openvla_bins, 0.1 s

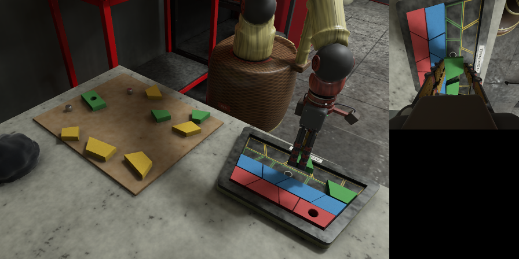R 291 69 877, -3 77 64, 52 -53 67, 50. Base. Camera 709, 2 -77 -64

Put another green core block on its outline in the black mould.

137 135 126 129 131 130 86 128 128 128
